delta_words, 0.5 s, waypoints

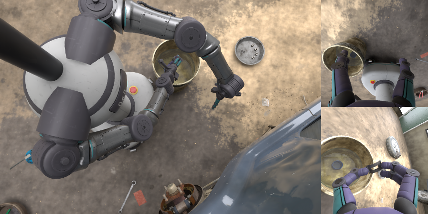R 72 834 320, 28 49 83, 62 -75 24, 18, tips 0 -15 84, 8 15 85, -8 13 84. L 234 798 150, 0 100 0, -23 0 -97, 83, tips 0 50 96, 8 -49 97, -8 -49 97. Camera 1272, 1 99 13, 100 -1 0

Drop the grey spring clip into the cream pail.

R down 1 away 1 tipaway 0 open 6t500496500i500504500m500504500 L right 0
